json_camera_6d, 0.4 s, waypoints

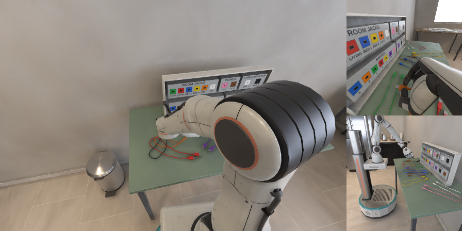R 77 57 841, -11 21 97, 98 -16 15, 0, tips 22 52 154, 26 82 157, 9 64 89, -14 61 80, -31 59 72. Base. Camera 731, 0 -72 -70
{"arm": {"position": [0.077, 0.057, 0.841], "rotation": [-0.186, -0.965, 0.185, 0.976, -0.159, 0.149], "gripper": 0.000, "thumb": [0.022, 0.052, 0.154], "index": [0.026, 0.082, 0.157], "middle": [0.009, 0.064, 0.089], "ring": [-0.014, 0.061, 0.080], "little": [-0.031, 0.059, 0.072]}, "base": [0.000, 0.000, 0.000]}

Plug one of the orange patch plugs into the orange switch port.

{"arm": {"position": [0.063, 0.016, 0.890], "rotation": [-0.189, -0.965, 0.182, 0.976, -0.164, 0.143], "gripper": 0.000, "thumb": [0.029, 0.084, 0.134], "index": [0.033, 0.048, 0.133], "middle": [0.009, 0.064, 0.089], "ring": [-0.015, 0.061, 0.079], "little": [-0.031, 0.059, 0.072]}, "base": [0.000, 0.000, 0.000]}
